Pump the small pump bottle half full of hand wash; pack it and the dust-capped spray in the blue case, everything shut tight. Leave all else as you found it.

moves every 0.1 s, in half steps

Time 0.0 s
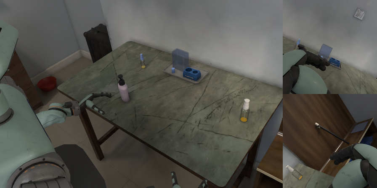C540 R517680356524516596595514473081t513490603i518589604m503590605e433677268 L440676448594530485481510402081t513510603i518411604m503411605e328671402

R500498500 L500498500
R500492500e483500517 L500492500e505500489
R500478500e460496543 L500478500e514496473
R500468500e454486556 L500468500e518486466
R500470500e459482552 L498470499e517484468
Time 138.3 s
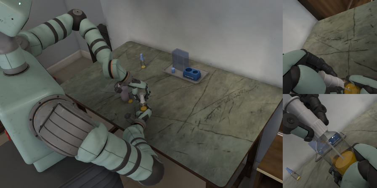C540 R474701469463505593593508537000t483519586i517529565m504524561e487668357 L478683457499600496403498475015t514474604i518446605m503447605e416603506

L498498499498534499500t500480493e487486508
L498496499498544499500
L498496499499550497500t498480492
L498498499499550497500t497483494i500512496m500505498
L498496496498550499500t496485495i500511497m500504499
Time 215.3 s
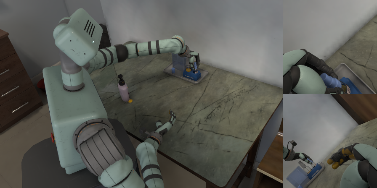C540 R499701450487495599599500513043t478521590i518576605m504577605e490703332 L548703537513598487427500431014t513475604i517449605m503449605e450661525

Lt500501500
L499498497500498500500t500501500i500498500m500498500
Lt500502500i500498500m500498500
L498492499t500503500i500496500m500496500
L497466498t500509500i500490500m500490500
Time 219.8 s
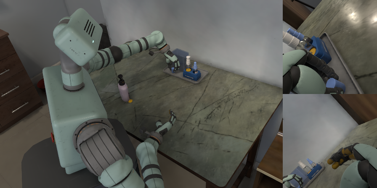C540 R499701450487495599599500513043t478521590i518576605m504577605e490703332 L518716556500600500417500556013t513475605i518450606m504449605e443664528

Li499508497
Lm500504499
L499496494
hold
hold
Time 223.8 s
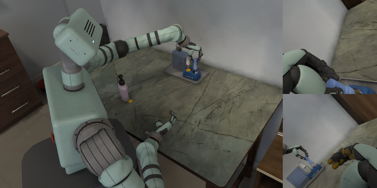C540 R499701450487495599599500513043t478521590i518576605m504577605e490703332 L548693537502600498401502488012t512475605i519452606m503449605e452656526

L498516499t502489497
L498514499
L498506499
hold
hold
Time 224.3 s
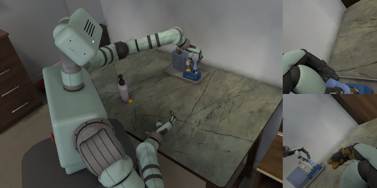C540 R499701450487495599599500513043t478521590i518576605m504577605e490703332 L548696537503600498401502488012t513475605i519452606m503449605e452658526

hold
Lt501492498i499505498m500504498
L498498499500502500500t500497499i500502499m500501499
Lt500501500i500499500m500499500
L498494499500498500500t500501500i500499500m500498500
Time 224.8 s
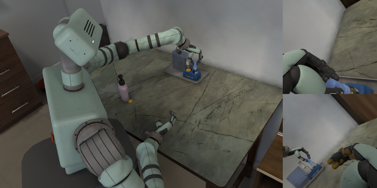C540 R499701450487495599599500513043t478521590i518576605m504577605e490703332 L548696537502600498401502489013t513476605i519452606m503449605e452658525

L497476498503498502500t500502500i500498500m500498500
L494460498504500505500t500502500i500498500m500497500
L496470499t500505500i500493500m500494501
Lt500503500i500491500m500495501
Lt500501500i499493500m500497500
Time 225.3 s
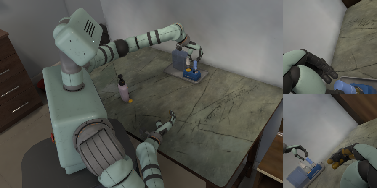C540 R499701450487495599599500513043t478521590i518576605m504577605e490703332 L548691537500600500401500488024t512480605i519445606m503443606e452655526

hold
hold
L498494496
hold
hold
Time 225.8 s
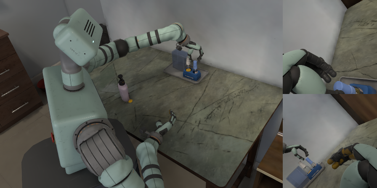C540 R499701450487495599599500513043t478521590i518576605m504577605e490703332 L548691537500600500401500488025t512480605i518442606m503442605e452655526

hold
hold
hold
Lt500494500i500506500m500504500
L498498499500502500500t500493500i500507500m500505500
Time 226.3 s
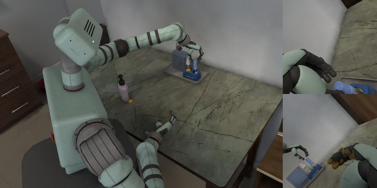C540 R499701450487495599599500513043t478521590i518576605m504577605e490703332 L548691537500600500401500488025t512480605i518442606m503442605e452655526

Lt500493500i500507500
L498496499500498500500t500494499i500507499m500505500
Lt500495499i500507499m500505500
Lt500495500i500506500m500505500
Li500505500m500505500
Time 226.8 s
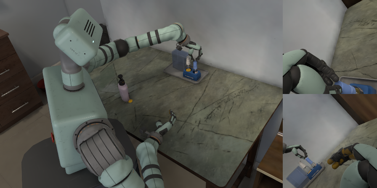C540 R499701450487495599599500513043t478521590i518576605m504577605e490703332 L548691537500600500401500488005t513470604i518453605m503450605e452655526

L498498499t500497500i500505500m500505500
L498502499t500495500m500505500
L497506498
L498508496t501488496i499508497m500503498
L498514499t504471485i498520490m501509495
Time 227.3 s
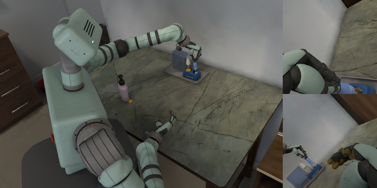C540 R499701450487495599599500513043t478521590i518576605m504577605e490703332 L548692537500600500401500488000t512466605i518457606m503456605e452655526

L500520500t507460471i496529481m501514491
L499526502t509460469i496530479m501514491
L499528502t509463471i497527481m501513492
L498532503
Lt509466473i497523483
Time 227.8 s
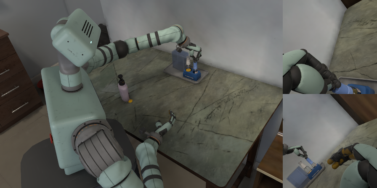C540 R499701449487494599599499513043t478521590i518576605m504577605e491703332 L548693536501600500401501488000t511456601i517466602m503459602e453656525

Li497521485m501512494
L498518503t508470476
L498508503t508472477i498519487
L496498502m500506497
L496490502i498518486
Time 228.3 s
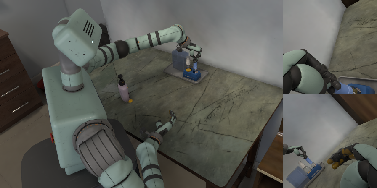C540 R499701450487495599599500513043t478521590i518576605m504577605e491703332 L548693537500600500401500488000t511453599i517467602m504466599e453656526

L497484501i498520485m500504498
L496478499m500505498
hold
L498492496
hold
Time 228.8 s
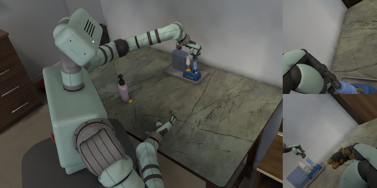C540 R499701450487495599599500513043t478521590i518576605m504577605e490703332 L548690537500600500401500488000t511453599i517467602m504467599e452655526

hold
Lt506477484i498516488m500502499
Lt505482490i499512491m500499500
Lt503489495i500507494m499497501
L497498498t502495500i500502497m499494503
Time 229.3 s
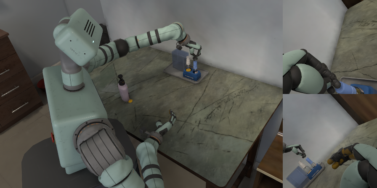C540 R499701450487495599599500513043t478521590i518576605m504577605e490703332 L548690537500600500401500488000t511453600i517465601m504466599e452655526

Lt501503504i502499499m498492505
Lt500510504i503496500m498491505
L498496499t499510504i501497501
Li501497501
Lt498508503i501499501m499496503
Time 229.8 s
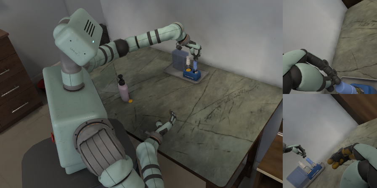C540 R499701450487495599599500513043t478521590i518576605m504577605e490703332 L548690537500600500401500488000t512453602i520461602m503462601e452655526

L496484502500498500500t497512504m499492504e501488503
L492460509497494498500t497529505i502482504m498478506
L481450524490486498500t497542504i502464504m497461505
L468456543481474496500t496546501i502460502m499459501
L457466562476466493500t500533497i500468498m501473498
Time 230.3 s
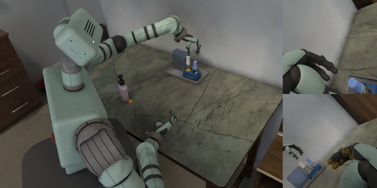C540 R499701450487495599599500513043t478521590i518576605m504577605e491703332 L545683541502600494402500480033t510482607i523438607m500435608e449650530

L450474572472460491500t501518496i498483497m502486497
L448492576472458488500t502509499i496493499m502495499
L447516573473460486500t502504500
L452530566476462486500
L457530558480466486500
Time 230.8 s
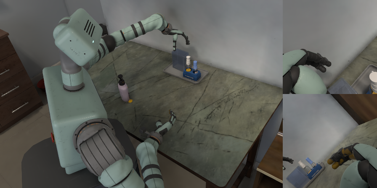C540 R499701450487495599599500513043t478521590i518576605m504577605e491703332 L531683562521593470419500442080t511507604i519414605m503414605e434652535

L465524544486472488500t501499500i499500500
L475516529491480492500
L486508517495488494500t501500500i499500501
hold
hold
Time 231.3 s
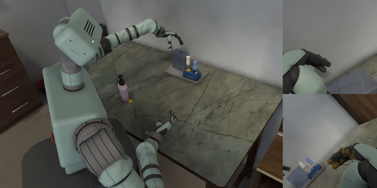C540 R499701450487495599599500513043t478521590i518576605m504577605e491703332 L526687570533588467429500429080t512507604i518414605m503414605e428655536

L498496496
hold
hold
hold
hold
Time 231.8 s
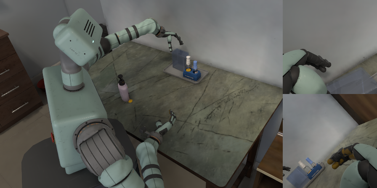C540 R499701450487495599599500513043t478521590i518576605m504577605e491703332 L526687570533588467429500429080t512507604i518414605m503414605e428655536

hold
hold
hold
hold
L503510492t500496500i500501500m501503500
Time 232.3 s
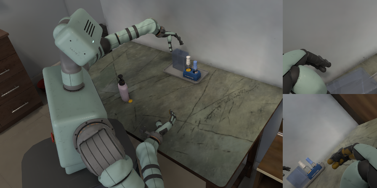C540 R499701450487495599599500513043t478521590i518576605m504577605e491703332 L526687570533588467429500429080t512507604i518414605m503414605e428655536

L509522487500502500500t500494500i500503500m501505500
L510524485m500505500
L509520487500500500500t500495500i500504500m500505500
L508518488t500495500i500504500m500505500
L508518488t500494500i500504500m500505500
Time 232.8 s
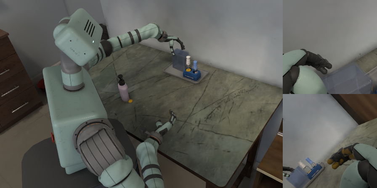C540 R499701450487495599599500513043t478521590i518576605m504577605e491703332 L529694567533588467429500430066t512499604i518420606m503421605e430658534

L508520488t500494500i500503500m500505500
L505518489t500495500i500503500m500505500
L503508492t500495500i500503500m500505500
Lt500495500i500503500m500505500
Lt500495500i500503500m500505500
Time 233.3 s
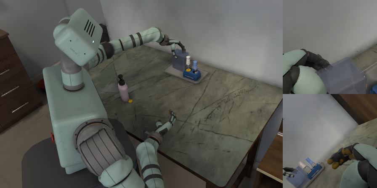C540 R499701450487495599599500513043t478521590i518576605m504577605e491703332 L530699566533588467429500430054t512492604i518424606m504428605e431660533

Lt500501500i500503500m500501500
Lt500501500i500503500
Li500504500m500499500
hold
Li500504500
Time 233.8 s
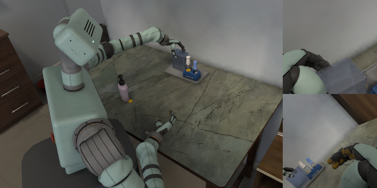C540 R499701450487495599599500513043t478521590i518576605m504577605e491703332 L530699566533588467429500430051t512492604i518429606m503429605e431660533

Li500500499
Lt501492500i500503500m500503500
Lt501483498i500508499m500505499
Lt501478497i499513499m500507499
Lm500507499
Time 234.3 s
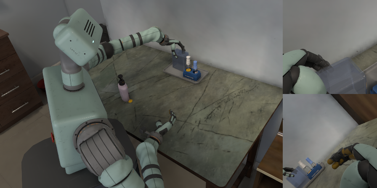C540 R499701450487495599599500513043t478521590i518576605m504577605e491703332 L530699566533588467429500430047t513489604i518430605m503429605e431660533

Lt501479496i499515498m500509498
Li500515498
hold
Lm500508499
hold
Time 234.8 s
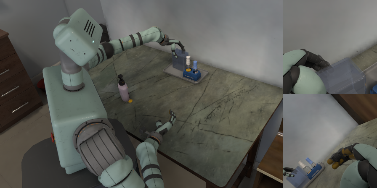C540 R499701450487495599599500513043t478521590i518576605m504577605e491703332 L530699566533588467429500430045t512488604i518431605m503431605e431660533

hold
L499466497
L499432497
L498410496
L498398496
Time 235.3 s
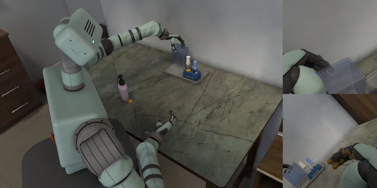C540 R499701450487495599599500513043t478521590i518576605m504577605e491703332 L530687566533588467429500430045t512488604i518431605m503431605e431655535

L498392496
L501396491
L517422465498498499500
L533452435498494499500
L542478415499492502500
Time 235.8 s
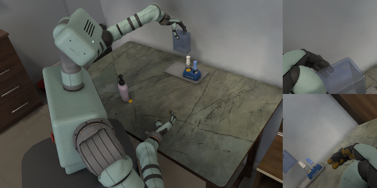C540 R499701450487495599599500513043t478521590i518576605m504577605e490703332 L534665559534588467430500428045t512488604i518431605m503431605e434645536

L545490410500492500500
L540494421498494499500
L529494440498494499500
L515496464
hold
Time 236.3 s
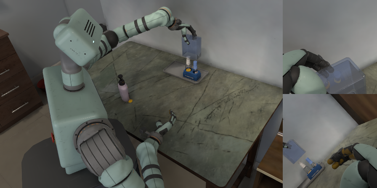C540 R499701450487495599599500513043t478521590i518576605m504577605e490703332 L544664541536588469435499424045t512488604i518431605m503431605e440645534

hold
hold
L498496499
hold
hold
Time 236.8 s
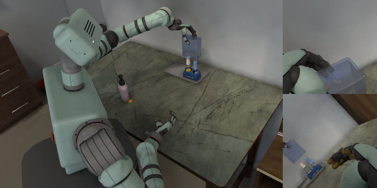C540 R499701450487495599599500513043t478521590i518576605m504577605e491703332 L544664541536588468435499424045t512488604i518431605m503431605e440646534

hold
hold
hold
L498512499500498500500
L498530499499496502500e501508498
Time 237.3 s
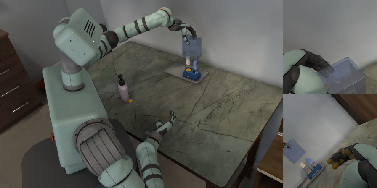C540 R499701450487495599599500513043t478521590i518576605m504577605e491703332 L544665541536588468435499424045t512488604i518431605m503431605e440646534

L498540499
L499544502499500502500
L499546502497500501500
L498544503496500499500
L498538506494500501500
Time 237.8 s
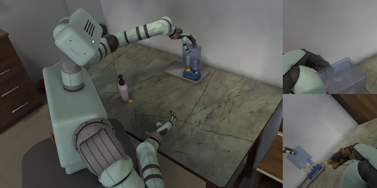C540 R499701450487495599599500513043t478521590i518576605m504577605e490703332 L544678542535587466436496423045t512489604i518431605m503431605e439651533

L500534507493500503500
L500530507492500502500
L499528509492500502500
L499520504
L500512500
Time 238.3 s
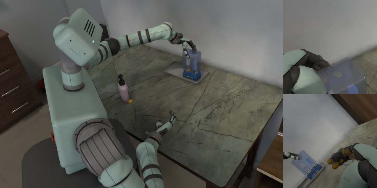C540 R499701450487495599599500513043t478521590i518576605m504577605e490703332 L544687544534585460436490424046t512490604i518431605m503430605e440655532

L501504496
L502500494
L505498493502500501500
L506496492502500504500
L504498491504500505500
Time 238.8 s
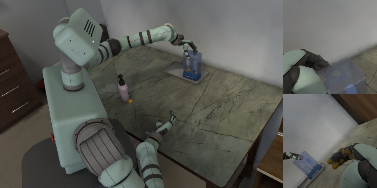C540 R499701450487495599599500513043t478521590i518576605m504577605e490703332 L545688543532586461436490424046t512490604i518431605m503430605e442655531

L501498491504500505500
L498496492503500502500
L494496491
L491496492504500498500
L491496489506500495500
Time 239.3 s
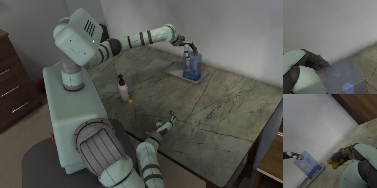C540 R499701450487495599599500513043t478521590i518576605m504577605e490703332 L545689542531588464436491423046t512490604i518431605m503430605e442655531

L491498489507500493500
L491500489507500493500
L493500493505500496500
L497502498
L500506500
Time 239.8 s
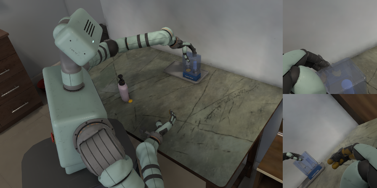C540 R499701450487495599599500513043t478521590i518576605m504577605e490703332 L544690540535588469436499423046t512490604i518431605m503430605e438657532

L500510500
hold
hold
hold
hold
